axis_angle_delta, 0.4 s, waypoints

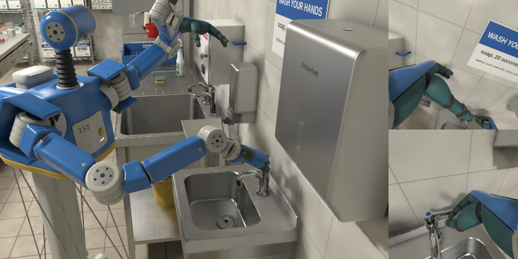R 735 94 1122, 7 67 -74, 99 -11 0, 0, tips 15 37 124, 16 55 125, 6 44 74. L 486 263 1464, 73 -46 -51, -51 -86 5, 96, tips 15 12 123, 21 -106 124, 4 -106 125. Base. Camera 959 -894 1734, -38 82 -44, 91 42 0

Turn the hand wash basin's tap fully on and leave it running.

right position: 2.5 0.1 -0.2; rotation: 0.31 -0.02 0.95 6.8; gripper: 0.2; thumb: 0.0 0.0 0.0; index: -0.2 0.9 0.2; middle: 0.0 0.0 -0.1
left position: 0.2 0.0 -0.1; rotation: 0.84 0.50 -0.22 0.1
base: 0.0 0.0 0.0
